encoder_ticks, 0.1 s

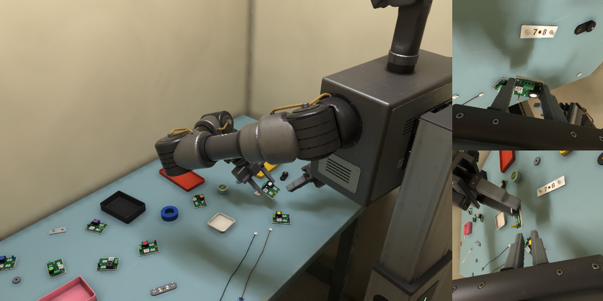R joints -11 13 -44 130 -12 -63 60, 315 25 90, 48 60 -63, 18 -78 -60, 13. L joints 63 28 -84 98 -70 10 -30, 384 77 83, -40 -46 -79, 1 -87 50, 44. Torso joints 814. Base. Camera -436 889 954, 66 -52 -54, -61 -79 1
1929,2198,1545,3531,1907,1337,2732,13,2765,2368,1089,3167,1256,2159,1710,44,814,0,0,2048

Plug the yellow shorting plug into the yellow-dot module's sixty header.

1941,2184,1541,3538,1923,1255,2623,13,2777,2335,1067,3154,1255,2140,1838,34,814,0,0,2048
